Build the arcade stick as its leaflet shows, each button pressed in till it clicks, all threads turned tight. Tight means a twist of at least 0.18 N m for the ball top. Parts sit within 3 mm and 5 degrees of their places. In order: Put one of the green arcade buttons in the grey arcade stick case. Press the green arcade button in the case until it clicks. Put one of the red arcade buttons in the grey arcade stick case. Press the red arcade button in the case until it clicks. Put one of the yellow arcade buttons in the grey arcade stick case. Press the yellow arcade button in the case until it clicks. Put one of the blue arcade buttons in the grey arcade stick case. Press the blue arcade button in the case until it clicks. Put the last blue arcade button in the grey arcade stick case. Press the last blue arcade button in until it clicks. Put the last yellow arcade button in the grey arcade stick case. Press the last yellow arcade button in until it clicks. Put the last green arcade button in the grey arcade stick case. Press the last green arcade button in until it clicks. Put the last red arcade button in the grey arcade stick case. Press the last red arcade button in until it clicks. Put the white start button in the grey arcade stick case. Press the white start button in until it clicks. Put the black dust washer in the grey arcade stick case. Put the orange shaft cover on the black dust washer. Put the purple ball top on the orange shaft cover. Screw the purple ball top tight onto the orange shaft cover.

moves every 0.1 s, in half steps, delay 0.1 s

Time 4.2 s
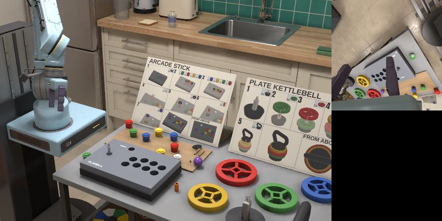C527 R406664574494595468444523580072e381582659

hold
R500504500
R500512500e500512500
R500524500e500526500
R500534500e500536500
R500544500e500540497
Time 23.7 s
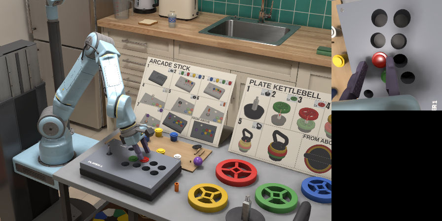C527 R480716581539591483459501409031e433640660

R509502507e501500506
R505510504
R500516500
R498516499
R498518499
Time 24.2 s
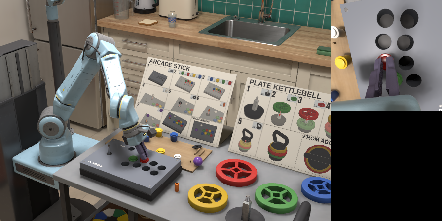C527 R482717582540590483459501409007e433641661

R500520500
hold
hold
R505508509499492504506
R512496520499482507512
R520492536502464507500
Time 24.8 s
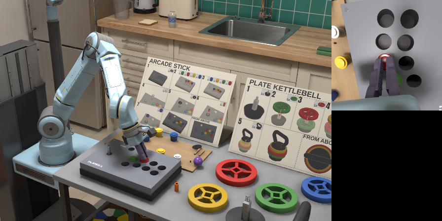C527 R482717583539591484463500407009e433641661

R524490541502450507514e495496494
R522492540502444504500e505502496
R525496542502440501514e511506496
R524500541501442498500e517510498
R524500541502442497505e520514500
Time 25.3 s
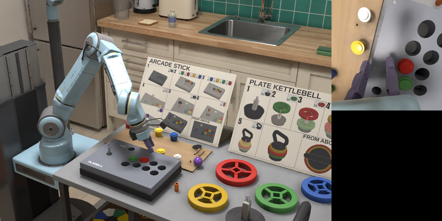C527 R488715594539592504511500401039e434641660

R522502540504446495500e517512498
R518502532502454494500e514510498
R510502520501474496500e510506500
hold
R500498500
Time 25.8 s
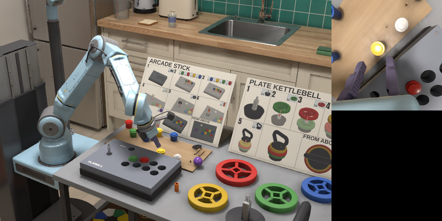C527 R493716602538590520548500412041e437644660

R500500500500500500500
R502504501
R511524506
R520544510e540532514
R521550512e545536517
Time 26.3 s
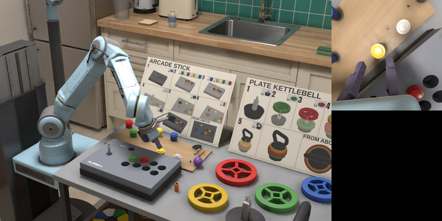C527 R495721603538590520548500412041e441647662

R517544511500500500497
R508524506
R501508506
hold
R499500502
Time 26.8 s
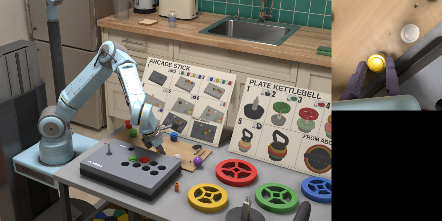C527 R497727605538590520548500412038e446650663

R500500500500500500486
hold
R500500500
hold
hold
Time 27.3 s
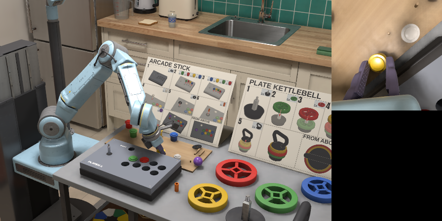C527 R497727605538590520548500412032e445650663

hold
R500478500
R500456497500502500500
R497442490500514503500
R494440478499530504500
R490450461499540504500e494496511
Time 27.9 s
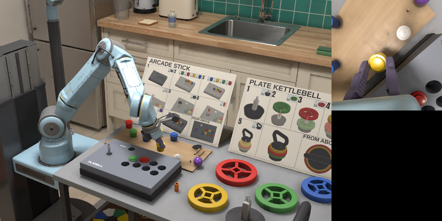C527 R497715603538591516537501407032e442647666

R485462448499548504500e505504504
R482476438498550503500e516514502
R481486437497550500500e523520500
R480494434498552499500e526524495
R480500434498552496500
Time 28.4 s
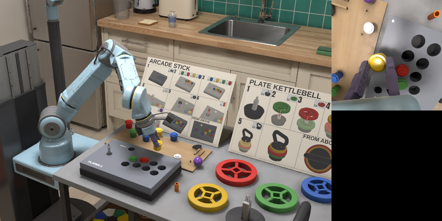C527 R492709587539592497491500400032e447651665

R480504434496550495500
R481506440498546493500
R488512463498528496500
R494516488
hold
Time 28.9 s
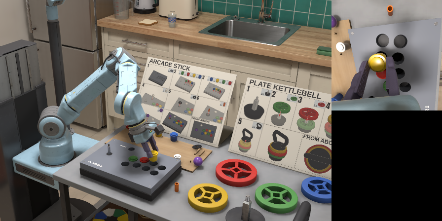C527 R488711575539590483460500408032e453658663

R502504501
hold
R500500500
R499500502
R499506502
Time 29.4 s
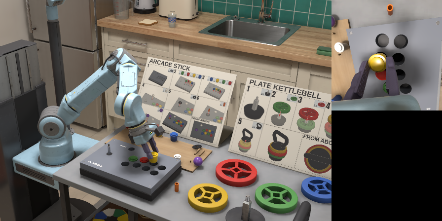C527 R488712575539590483460500408032e454658663

R500514503
R502524501
R500528500
R498526499
R500520500
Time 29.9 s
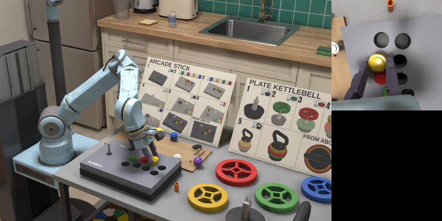C527 R488718575539590483460500408032e456660663

R500512500
hold
hold
hold
R500500500500500500510
R498498499500500500505
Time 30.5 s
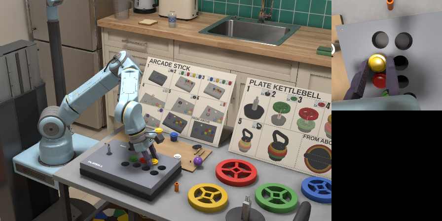C527 R488719575539590483460500408033e456661663

R498488499
R500478500
R508484506
R514494511500500500466
R513500510
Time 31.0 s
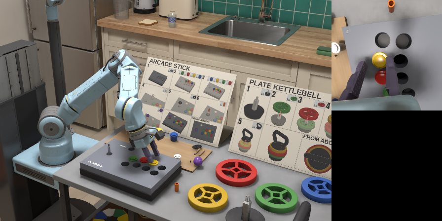C527 R489716576539590483460500408029e455660665

R508504506
R505510504
R500516503
R499516502
R500522500
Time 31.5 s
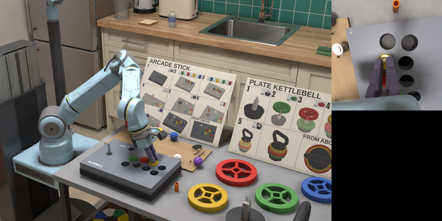C527 R490717577540590483460500408007e456661665

hold
hold
R495502519502496504506
R488484541502492504524e474472530
R476474573500486503500e455454554
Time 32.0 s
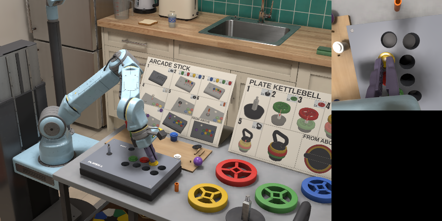C527 R489716582540591485463500407014e454659669

R469472592500482503527
R467482604500480503500
R466490605502478501500
R466494605502478501500
R468500607502478501500
